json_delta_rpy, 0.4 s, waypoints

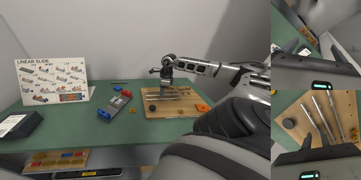R 324 -496 88, 1 0 -100, 55 -84 0, 30. L 420 262 301, 0 0 -100, 0 100 0, 110. Base. Head -43 36. Camera 104 -60 444, 59 -55 -59, -68 -73 0

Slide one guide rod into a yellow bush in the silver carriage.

{"right": {"position": {"x": -27.8, "y": -38.0, "z": -17.1}, "rotation": {"roll": 0.2, "pitch": 0.0, "yaw": 17.7}}, "base": {"forward": -0.1, "left": 0.0, "turn_left": 0.0}}
